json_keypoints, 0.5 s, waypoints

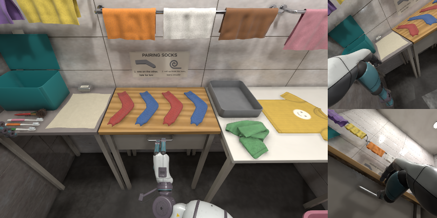R 631 18 791, 96 0 -28, 28 -1 96, 32, tips 21 32 153, 30 85 155, 6 85 154. L 495 583 974, 0 0 -100, -100 0 0, 119, tips 21 14 152, 30 -130 154, 6 -130 154. Base. Head 0 42. Camera 213 0 1417, 74 0 -67, 0 -100 0
{"right": {"points": [516.2, 17.3, 825.0, 623.8, 17.8, 765.9, 638.7, 17.3, 816.2], "thumb": [21.5, 32.0, 152.5], "index": [29.7, 84.8, 154.8], "middle": [6.0, 84.8, 154.1]}, "left": {"points": [494.6, 582.6, 1094.0, 425.1, 582.6, 974.0, 564.1, 582.6, 974.0], "thumb": [21.4, 13.6, 151.9], "index": [29.9, -129.6, 153.6], "middle": [5.8, -130.1, 154.5]}, "base": [0.0, 0.0, 0.000], "head": [0.000, 0.731]}

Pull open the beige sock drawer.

{"right": {"points": [546.2, 18.7, 784.6, 659.7, 19.4, 736.9, 669.1, 18.9, 791.3], "thumb": [21.4, 29.9, 152.8], "index": [29.6, 85.8, 155.1], "middle": [6.0, 85.4, 154.2]}, "left": {"points": [494.7, 582.6, 1093.9, 425.2, 582.7, 974.0, 564.2, 582.6, 973.9], "thumb": [21.4, 13.5, 151.9]}, "base": [-0.1, 0.0, 0.000]}
